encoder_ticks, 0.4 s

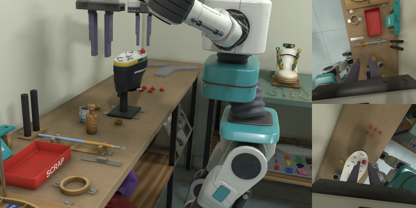R joints 117 26 -95 100 -65 93 144, 409 -77 262, 0 -1 -100, -94 -33 0, 29. L joints 130 67 -105 103 111 -108 -53, 396 363 296, 0 0 -100, 100 0 0, 30. Torso joints 345. Base. Camera -19 1282 485, 24 -91 -32, -96 -27 4
3383,2341,963,3183,1312,3103,3686,29,3531,2810,852,3218,3305,819,1443,30,345,0,0,2048

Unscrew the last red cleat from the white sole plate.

3380,2344,962,3187,1309,3100,3685,29,3531,2810,852,3218,3306,819,1443,30,345,0,0,2048
